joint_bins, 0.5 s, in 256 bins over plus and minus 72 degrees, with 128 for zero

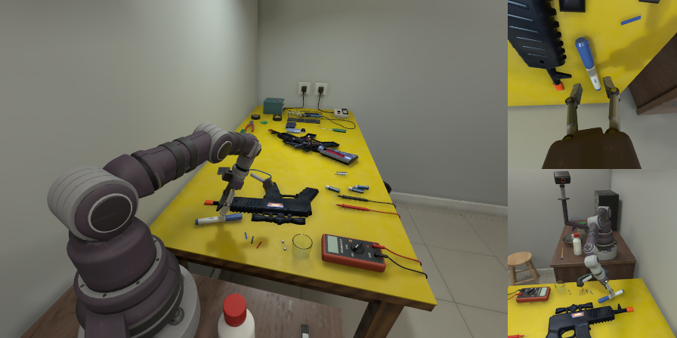R joints -24 83 17 41 -7 72 56, 236 215 819, -40 15 -91, -35 -94 0, 37. Camera 47 -263 1231, 45 74 -50, 86 -52 0

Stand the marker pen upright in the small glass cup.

125 143 128 116 129 125 126 1
